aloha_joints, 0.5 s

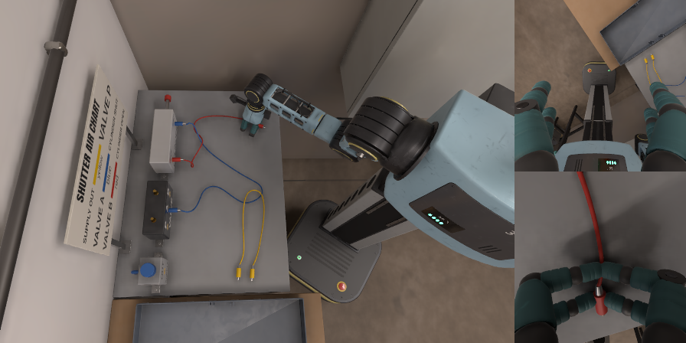R joints -24 -3 89 93 24 -88 81, -46 -562 852, 1 -3 -100, -99 -16 0, 0, tips 19 -4 107, 19 6 107, -19 11 106, -19 -12 106. L joints 131 10 -98 79 -50 98 -22, 411 -12 1366, 0 0 -100, 0 -100 0, 112, tips 19 66 131, 19 -66 131, -19 -66 131, -19 66 131. Torso joints 861. Base. Camera 444 -291 1847, -33 -15 -93, -56 83 6
[2.285, 0.181, -1.708, 1.374, -0.881, 1.712, -0.377, 1.00, 0.019, 0.066, 0.131, 0.019, -0.066, 0.131, -0.019, -0.066, 0.131, -0.019, 0.066, 0.131, -0.419, -0.048, 1.559, 1.623, 0.427, -1.542, 1.419, 0.00, 0.019, -0.004, 0.107, 0.019, 0.006, 0.107, -0.019, 0.011, 0.106, -0.019, -0.012, 0.106, 0.861, 0.000, 0.000, 0.000]

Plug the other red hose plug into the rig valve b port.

[2.285, 0.180, -1.708, 1.373, -0.881, 1.712, -0.378, 1.00, 0.019, 0.066, 0.131, 0.019, -0.066, 0.131, -0.019, -0.066, 0.131, -0.019, 0.066, 0.131, -0.548, -0.045, 1.490, 1.865, 0.562, -1.713, 1.200, 0.00, 0.019, 0.009, 0.095, 0.019, -0.014, 0.086, -0.019, -0.008, 0.089, -0.019, 0.007, 0.089, 0.861, 0.000, 0.000, 0.000]
